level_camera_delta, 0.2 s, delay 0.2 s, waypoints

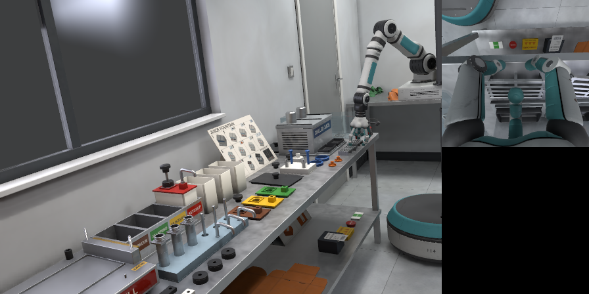R 723 589 2337, -10 99 7, -100 -10 -2, 78, tips 0 -41 147, 39 -13 147, 46 63 147, 13 -17 93, -74 -24 147. Base. Camera 616, -3 21 98, 99 14 0

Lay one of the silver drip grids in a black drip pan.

R500500500500500500488t500500500i501500500m489485502r500500500l519506502 B500499500
